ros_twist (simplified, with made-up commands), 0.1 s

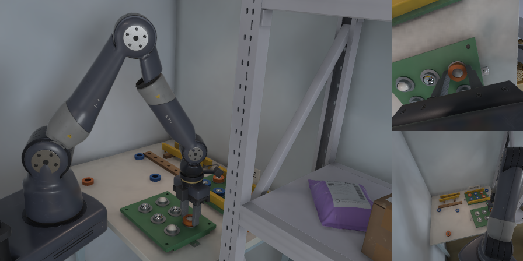R 315 -273 841, 1 0 -100, -31 -95 0, 40. Base. Camera -501 -753 1481, 81 47 -36, 52 -85 5

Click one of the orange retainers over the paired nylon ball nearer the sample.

twist: {linear: {x: 0.000, y: 0.000, z: 0.000}, angular: {x: 0.00, y: 0.00, z: 0.00}}
gripper: {position: 0.030}
cmd_vel: {linear: {x: 0.000, y: 0.000}, angular: {z: 0.00}}
